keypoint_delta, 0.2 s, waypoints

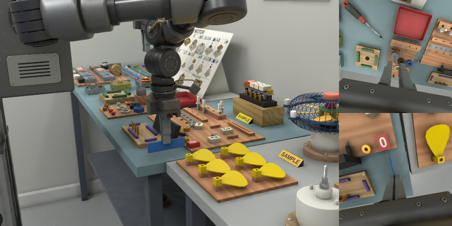R -22 376 1035, 1 100 0, 37 -1 -93, 2. L -95 200 1568, 0 100 0, 37 0 -93, 17. Base. Camera 1274, -1 28 96, 100 3 0

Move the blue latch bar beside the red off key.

R500506500502500496499500504 L500500500 B500500500
